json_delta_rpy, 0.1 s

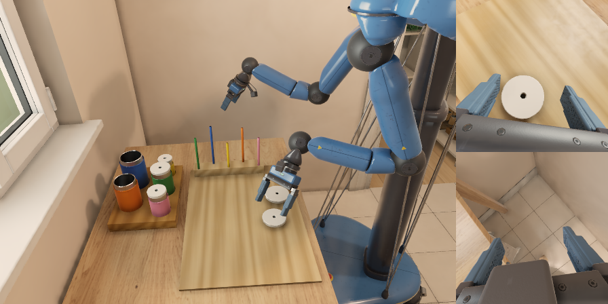R 659 -215 884, 49 0 -87, -12 -99 -6, 94. L 296 355 826, 26 57 -78, 91 -41 0, 94. Base. Camera 95 1162 1587, 33 -77 -55, -93 -36 -5

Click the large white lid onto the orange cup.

{"left": {"position": {"x": -2.4, "y": 0.1, "z": -2.5}, "rotation": {"roll": 0.0, "pitch": -0.1, "yaw": 0.3}}}
